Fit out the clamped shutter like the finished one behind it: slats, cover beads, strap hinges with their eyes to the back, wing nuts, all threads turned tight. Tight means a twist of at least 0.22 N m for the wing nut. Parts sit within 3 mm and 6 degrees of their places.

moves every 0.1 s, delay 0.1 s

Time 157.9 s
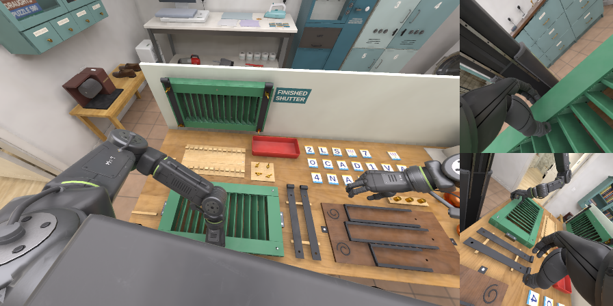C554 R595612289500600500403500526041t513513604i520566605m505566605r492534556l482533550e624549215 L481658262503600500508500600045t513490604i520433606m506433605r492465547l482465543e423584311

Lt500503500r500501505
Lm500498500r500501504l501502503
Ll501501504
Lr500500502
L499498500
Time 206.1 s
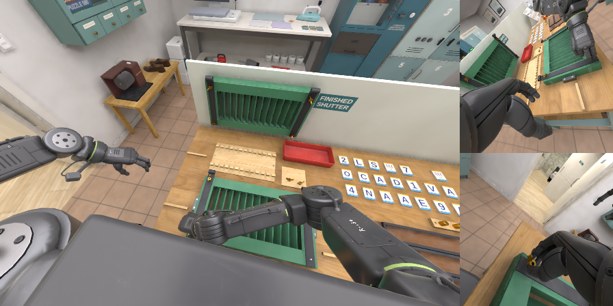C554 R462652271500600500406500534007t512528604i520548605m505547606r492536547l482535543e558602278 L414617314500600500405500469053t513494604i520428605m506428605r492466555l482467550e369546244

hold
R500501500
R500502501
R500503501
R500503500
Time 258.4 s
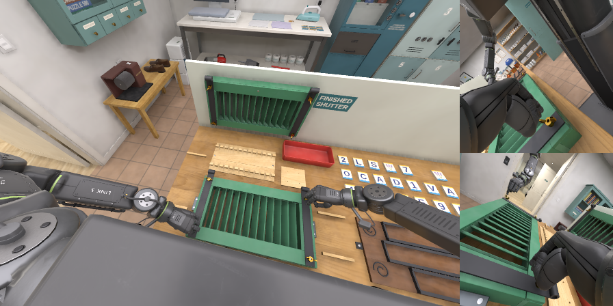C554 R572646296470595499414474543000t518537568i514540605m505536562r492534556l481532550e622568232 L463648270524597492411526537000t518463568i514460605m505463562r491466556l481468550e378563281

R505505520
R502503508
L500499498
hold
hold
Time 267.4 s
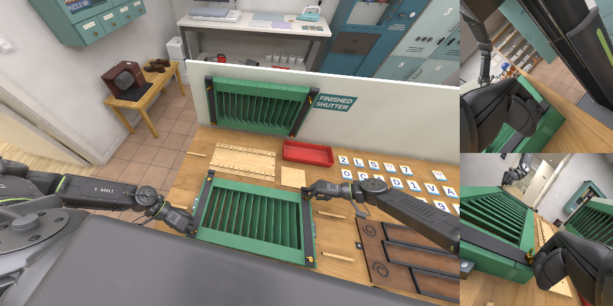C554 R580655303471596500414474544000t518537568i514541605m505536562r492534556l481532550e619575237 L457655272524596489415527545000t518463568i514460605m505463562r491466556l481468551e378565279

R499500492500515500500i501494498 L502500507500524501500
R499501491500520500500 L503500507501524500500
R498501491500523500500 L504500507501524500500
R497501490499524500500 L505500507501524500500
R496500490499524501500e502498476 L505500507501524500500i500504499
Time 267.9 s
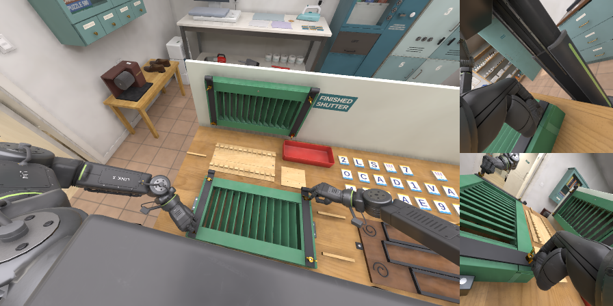C554 R580655301473596508429474565000t518537568i514541605m505536562r492534556l481532550e621573230 L458655273519596481436527572000t518463568i515461604m505463562r491466556l481468551e384568288

R495501491500524501500e501499476 L506500507501524500500
R494501491500524500500e499502478 L507500507501524500500i500502499
R493501492500524500500 L508500506502524500500
R492500493500524501500 L510500506502524499500i500502499
R491500493500523501500i501492497 L511500505502524499500
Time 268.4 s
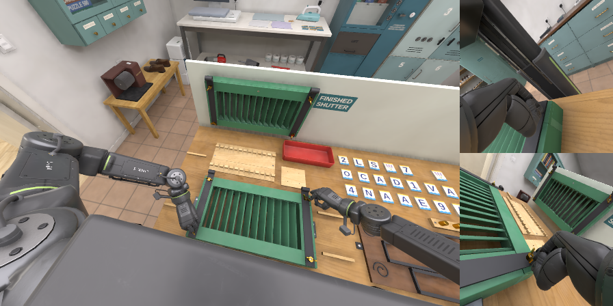C554 R580655300478596517457474587000t518537568i514542605m505536562r492534556l481532550e622572221 L459655274510596475466527590000t518463568i515461604m505463562r491466556l481468550e393571298

R490500493500523501500 L511500504501524499500
R489501494500523501500 L512500504501523499500
R488501494500524501500i502491497 L511500504501516499500
R487501494500523502500
R488500495500515502500
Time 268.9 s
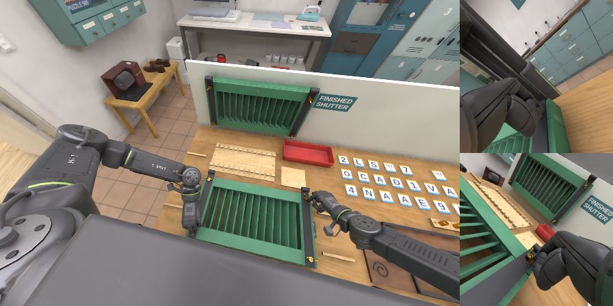C554 R579655299486596525491474596000t518537568i514542605m505536562r492534556l481532550e621572218 L460655275501596473495527596000t518463568i515461604m505463562r491466556l481468550e404573306

R489500496499507502500 Li499502499
hold
L509500502i499501499
R490501497500499501500i501490496 Li499501500
Li499500500
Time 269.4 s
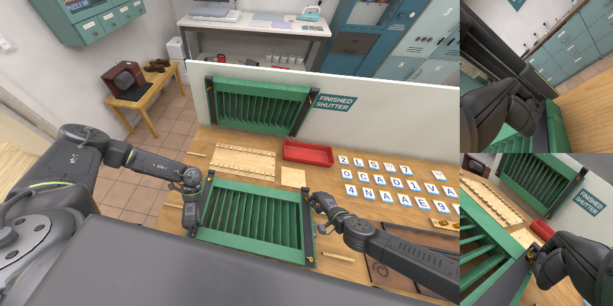C554 R578655299488596526501474597000t518537568i514542605m505536562r492534556l481532550e621573218 L460655275501596473496527596000t518463568i515460604m505463562r491466556l481468551e404574307

hold
Ri502489496 L508499502i499501499
R490500496500502502500 L503496501i499501499
R490500496500505502500e499504504 L498492501501499498500
R489500496500512501500 L497484501501494498500
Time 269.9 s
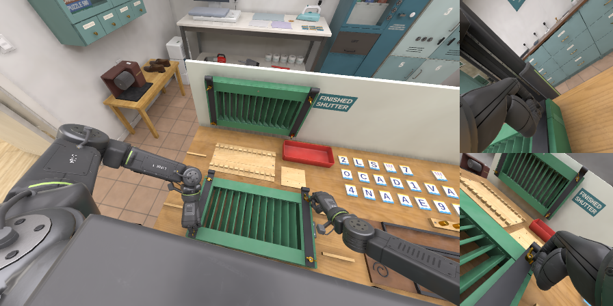C554 R578655299488596526503474597000t518537568i514541605m505536562r492534556l481532550e620574218 L459655275502596473496527596000t518463568i515461604m505463562r491466556l481468550e404573306

R489500496500516501500 L496478501501490499500i499500499
R489500496500514500500 L497481500501490499500
Ri502489495 Li499498501
Li499497501
Ri502487494 Li500499500
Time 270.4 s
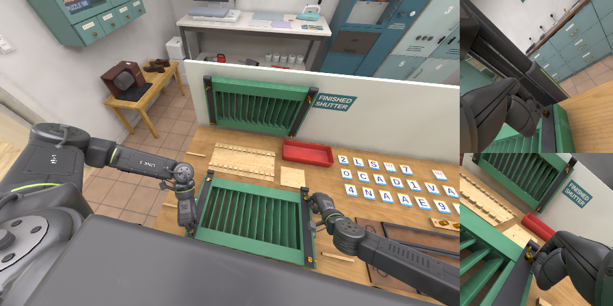C554 R577655298493596528520474594000t518537568i514543605m505536562r492534556l481532550e619576219 L458648275505597475486526596000t518463568i515462604m505463562r491466556l481468551e396569303

Ri502488495 Li500499500
Ri502487494
hold
Ri504483492 L496500498i500499500
Ri503485494 L495500497
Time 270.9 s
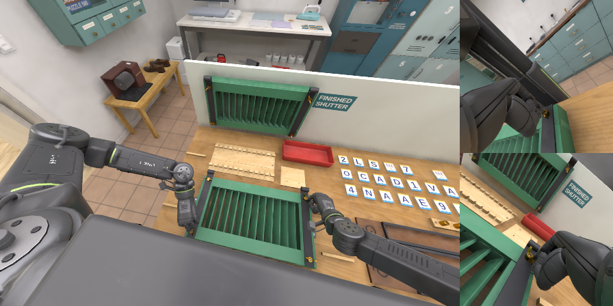C554 R577655298493596528520474594000t518537568i514544605m505536562r492534556l481532550e618577219 L458648275505597475486526596000t518463568i515462604m505463562r491466556l481468550e396569302

Ri503484494 L494499497
L495499497i500499500
Ri503483493 L496500498
hold
Li500499500
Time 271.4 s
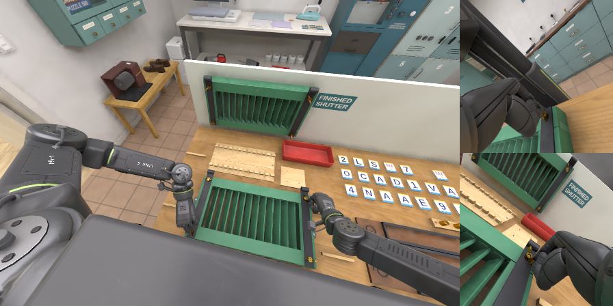C554 R577655298493596528520474594000t518537568i514542605m505536562r492534556l481532550e618576219 L457648274505597475486526596000t518463568i515462604m505463562r491466556l481468550e395568302

Ri503484493
Ri503484493
Ri503483492
hold
R489500498i504483492
hold
R489499498i504482492
hold
Ri504482491
hold
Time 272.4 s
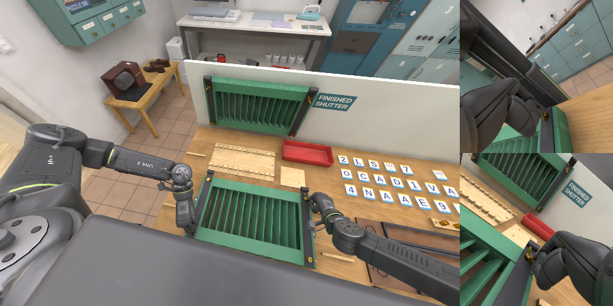C554 R576655298493596528520474594000t518537568i514541605m505536562r492534556l481532550e618577219 L457648274505597475486526596000t518463568i515463604m505463562r491466556l481468550e394568301

Ri504482491
hold
hold
Ri504481491
hold
R490500497
hold
Ri504481490
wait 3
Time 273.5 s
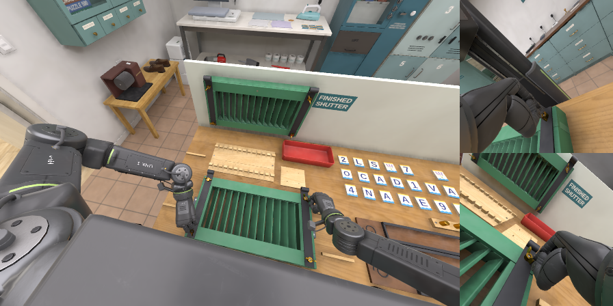C554 R577655298493596528520474594000t518537568i514541605m505536562r492534556l481532550e618577219 L457648274505597475486526596000t518463568i515463604m505463562r491466556l481468550e394568301

Ri504480490
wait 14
Ri504480489
hold
hold
hold
hold
Ri504479489
hold
hold
hold
R496496497 L494493505502494501500
R502491497500497501500 L491485511503487502500
R503484497500491501500 L488480516504481503500
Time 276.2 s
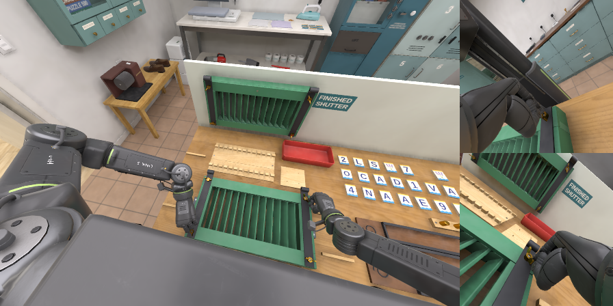C554 R577655298493596528520474594000t518537568i514540604m505536562r492534556l481532550e618576219 L456647274505597475485525596000t518463568i515463604m505463562r491466556l481468551e394568301

R502477498500484501500i504482490 L488478517505480503500
R501479500500479500500i502491494 L489478518505480504500
R502487502500477500500i499506503 L491478519505480504500
R502492503500477500500i498511505 L491479519505479504500
R501494503500477501500i499507504 L491479519505479504500
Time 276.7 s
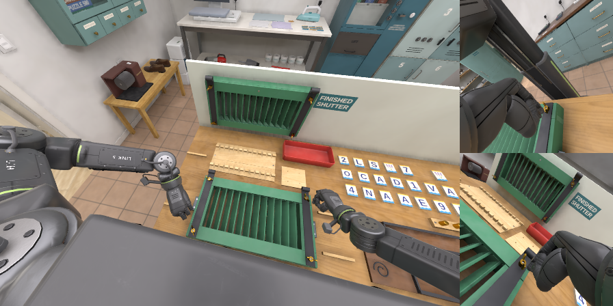C554 R579648299487596525498474597000t518536568i517529599m505536562r492534556l481532550e623567218 L453638283506598484457517588000t518463568i515463604m505463562r491466556l481468550e385560292

R500494502500476501500i499505502 L490479518505479504500
R499494501500476500500i499504501 L490478518505480504500
R500494501500476500500i499503501 L490478518505480504500
R500494502500477500500e502493512 L490478518505480504500
R500494502500477500500e500500510 L490479518505480503500
